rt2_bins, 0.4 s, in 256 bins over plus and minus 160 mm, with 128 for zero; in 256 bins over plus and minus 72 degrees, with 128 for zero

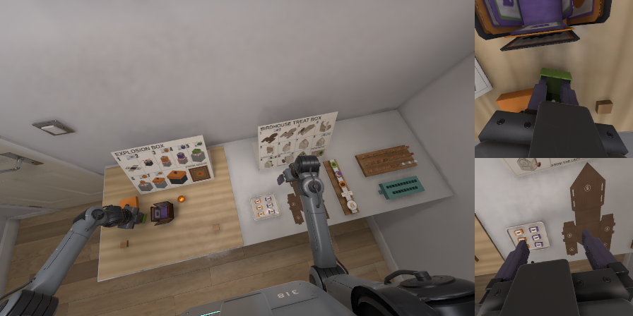R 359 -293 202, 0 0 -100, 0 -100 0, 94. L 347 477 50, 0 0 -100, -95 31 0, 26. Base. Camera 215 -11 990, 35 -7 -93, -20 -98 0

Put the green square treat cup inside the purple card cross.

0 128 128 128 128 128 128 0 129 101 177 128 128 138 163 128 128 128
